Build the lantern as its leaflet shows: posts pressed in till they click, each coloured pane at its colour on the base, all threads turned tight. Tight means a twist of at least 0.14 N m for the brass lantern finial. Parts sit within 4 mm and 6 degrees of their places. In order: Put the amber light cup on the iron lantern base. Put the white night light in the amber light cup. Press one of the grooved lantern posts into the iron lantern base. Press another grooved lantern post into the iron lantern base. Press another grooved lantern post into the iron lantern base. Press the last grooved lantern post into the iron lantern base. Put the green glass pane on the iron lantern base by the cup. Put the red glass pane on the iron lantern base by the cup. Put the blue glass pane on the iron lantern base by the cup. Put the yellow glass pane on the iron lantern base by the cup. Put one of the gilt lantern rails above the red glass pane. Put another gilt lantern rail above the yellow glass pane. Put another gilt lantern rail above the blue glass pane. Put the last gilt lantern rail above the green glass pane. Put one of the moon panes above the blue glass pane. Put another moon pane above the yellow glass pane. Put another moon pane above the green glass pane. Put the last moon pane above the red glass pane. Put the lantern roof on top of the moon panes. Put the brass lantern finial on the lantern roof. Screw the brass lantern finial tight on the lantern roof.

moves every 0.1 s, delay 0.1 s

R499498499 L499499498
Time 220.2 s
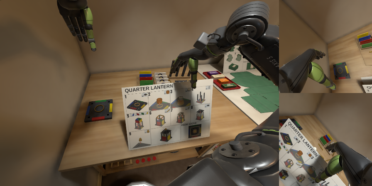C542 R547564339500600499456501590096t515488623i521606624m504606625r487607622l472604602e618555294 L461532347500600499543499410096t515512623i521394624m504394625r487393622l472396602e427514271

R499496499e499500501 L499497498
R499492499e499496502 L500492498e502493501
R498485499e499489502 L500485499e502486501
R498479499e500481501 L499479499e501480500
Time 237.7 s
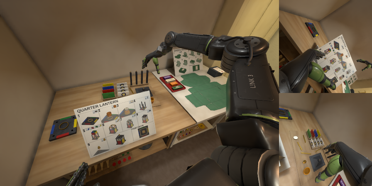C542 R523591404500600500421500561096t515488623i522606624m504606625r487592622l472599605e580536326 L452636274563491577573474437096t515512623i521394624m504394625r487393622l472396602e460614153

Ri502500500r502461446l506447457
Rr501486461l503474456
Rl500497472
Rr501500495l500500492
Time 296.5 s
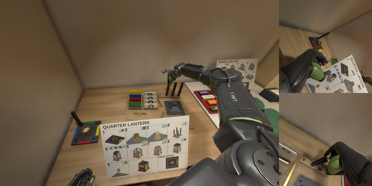C542 R566635423500600500502500600015t515526624i515568625m506544574r490540566l478539560e583563328 L452636274563491577573474437026t515473624i521433625m504433626r488432622l473430609e460614153

Rt500503500i500495500
Rt500503500i500495500
Rt500503500i500495500
Rt500503500i501495500
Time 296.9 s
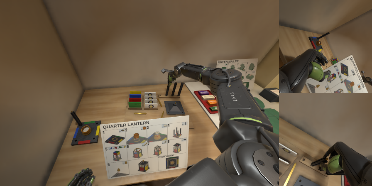C542 R566635423500600500502500600008t515530624i515562625m506544574r490540566l478539560e583563328 L452636274563491577573474437026t515473624i521433625m504433626r488432622l473430609e460614153

Rt500503500i501495500
Rt500499500i500499500
Rt501510497i502489496m500500498r500500499l500500499
Rt502522492i504478490m500500497r500500497l500500497
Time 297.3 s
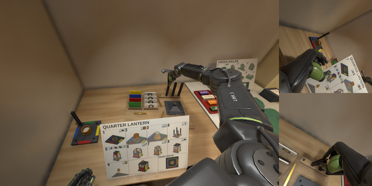C542 R566635423500600500503500600006t515530624i516559626m506544574r490540566l478539560e583563328 L452636274563491577573474437026t515473624i521433625m504433626r488432622l473430609e460614153

Rt504531487i506471485l501500497
Rt504531487m500500497r500500497
R499494499i506472485m500500497r500500497l501501498
R499486499m500500497l501500498
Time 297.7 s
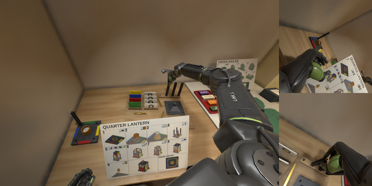C542 R566635423500600500502500600002t515533624i516556625m506544571r490540563l479539557e583563328 L452636274563491577573474437026t515473624i521433625m504433626r488432622l473430609e460614153

R499476498t502523491i504478490m500500497r500500497l500500498
R498468497t502515495i503486494m500500497r500500497l500500498
R491462494t502518494i503483493m500500497l500500498e507480496
R481459489t503521492i503479491m500500497r500501497l500501498
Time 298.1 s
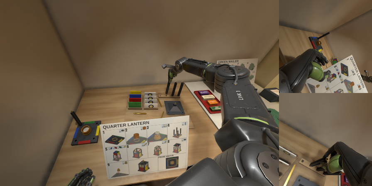C542 R565624423500600500503500600003t515533624i517557625m506544567r490540559l479540554e585559327 L452636274563491577573474437026t515473624i521433625m504433626r488432622l473430609e460614153

R469465484500499500500t503525490i503476488m500500497l500501498
R461479479t504528488i505473486m500500497
R456490477499498500500t504530486i506470484m500501498r499501499l500501499
R454496476t505532485i506469483l500501499e494491502
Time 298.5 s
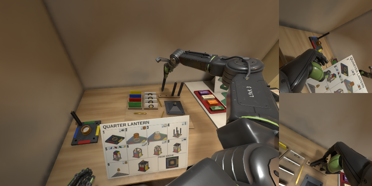C542 R551612416500600500502500600002t515533624i517557625m506544564r490541557l478541552e588551325 L452636274563491577573474437026t515473624i521433625m504433626r488432622l473430609e460614153

R453498476500498500500r499502499e490490504
R453499476i506469483
R453499475500499500500
R453499475499498500500
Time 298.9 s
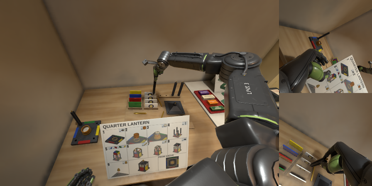C542 R533611407500600500499500600002t515534623i516557625m506545563r490543556l478542551e585547327 L452636274563491577573474437026t515473624i521433625m504433626r488432622l473430609e460614153

R453499475
R454499476500499500500e477494508
R453499475500498500500e474493508
R454499476e473494507
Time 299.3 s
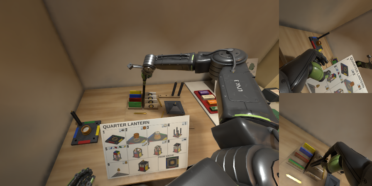C542 R510612396500600500497500600002t515534623i516557625m506545563r490543556l478542551e576545330 L452636274563491577573474437026t515473624i521433625m504433626r488432622l473430609e460614153

R454500476500499500500e470496507
R453499475500498500500e468496506
R454498475e466497505
R454499475500499500500e463499504
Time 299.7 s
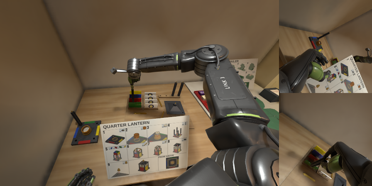C542 R490612386500600500494500600002t515534623i516557625m506545563r490543556l478542551e563543333 L452636274563491577573474437026t515473624i521433625m504433626r488432622l473430609e461614153

R454499476500498501500e462499502
R454499476
R454498476500499500500
R454499475500499500500
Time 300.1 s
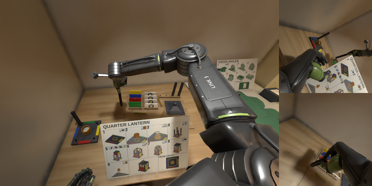C542 R469612376500600500493500600002t515534623i516557625m506545563r490543556l478542551e547543335 L452636274563491577573474437026t515473624i521433625m504433626r488432622l473430609e461614153

R455499475500498500500e458500493
R455499475
R455500476
R455502476500499500500
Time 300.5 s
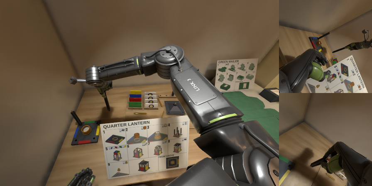C542 R452612367500600500491500600002t515534623i516557625m506545563r490543556l478542551e529543332 L452636274563491577573474437026t515473624i521433625m504433626r488432622l473430609e461614153

R458508477501498500500e460509484
R463519480501498501500
R472526485e472527488
R485530491e486535494
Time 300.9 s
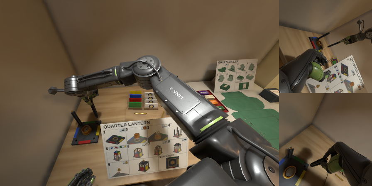C542 R431619357500600500488500599002t515534623i516557625m506545563r490543556l478542551e511549326 L452636274563491577573474437026t515473624i521433625m504433626r488432622l473430609e461614154

R494527496e495535497
R499519499e500527499
R501511500e500514499
R502504500500500500500e501506500
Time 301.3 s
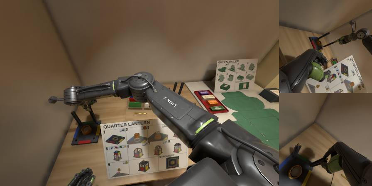C542 R428629355500600500488500599002t515534623i516557625m506545563r490543556l478542551e507563324 L452636274563491577573474437026t515473624i521433625m504433626r488432622l473430609e461614153

hold
R502499499
hold
hold
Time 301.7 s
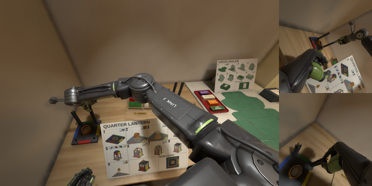C542 R428629355500600500488500599002t515534623i516557625m506545563r490543556l478542551e507564324 L452636274563491577573474437026t515473624i521433625m504433626r488432622l473430609e461614153

R501499500t506532485
hold
hold
hold
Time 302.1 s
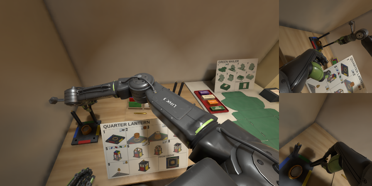C542 R428629355500600500488500599002t516534624i516557625m506545563r490543556l478542551e507564324 L452636274563491577573474437026t515473624i521433625m504433626r488432622l473430609e461614153

hold
hold
R503499500
hold
hold
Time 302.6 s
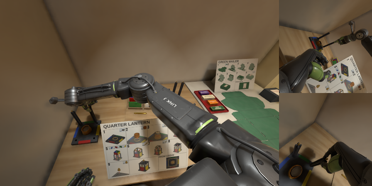C542 R428630355500600500488500599002t516534624i516557625m506545563r490543556l478542551e507564324 L452636274563491577573474437026t515473624i521433625m504433626r488432622l473430609e461614153

hold
R503502500500502500500
R504505500501504500500e497508498
R503506499501503500500e497511498
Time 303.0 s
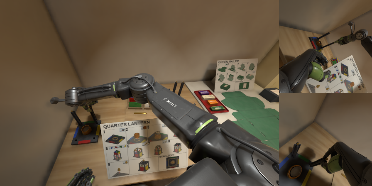C542 R429630355500600500489500599002t516534624i516557625m506545563r490543556l478542551e507564324 L452636274563491577573474437026t515473624i521433625m504433626r488432622l473430609e461614153

R501505499e498511498
R501505499e500510499
R501504499500500500500e500507499
hold
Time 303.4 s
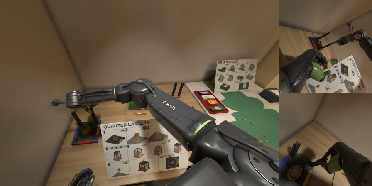C542 R429633355500600501492499600002t516534623i516557625m506545563r490543556l478542551e507569323 L452636274563491577573474437026t515473624i521433625m504433626r488432622l473430609e461614154

hold
hold
hold
R502504500
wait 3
